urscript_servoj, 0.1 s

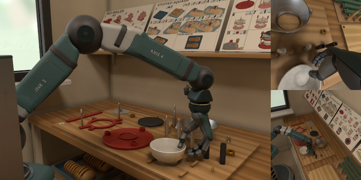R joints 73 34 82 64 20, 235 -498 57, 4 60 -80, -5 -79 -60, 23, tips 15 28 124, 24 66 125, 7 66 125. Torso joints 491. Base. Camera -472 -366 382, 98 4 -18, 4 -100 0
servoj([1.2810, 0.5905, 1.4397, 1.1154, 0.3498])
rq_move(195)
set_thumb([0.015, 0.028, 0.124])
set_index([0.024, 0.066, 0.125])
set_middle([0.007, 0.066, 0.125])
set_torso([0.491])
set_base([0.000, 0.000, 0.0000])

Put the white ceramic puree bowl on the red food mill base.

servoj([1.2811, 0.5902, 1.4405, 1.1134, 0.3499])
rq_move(199)
set_thumb([0.015, 0.030, 0.124])
set_index([0.024, 0.063, 0.125])
set_middle([0.007, 0.063, 0.125])
set_base([0.000, 0.000, 0.0004])
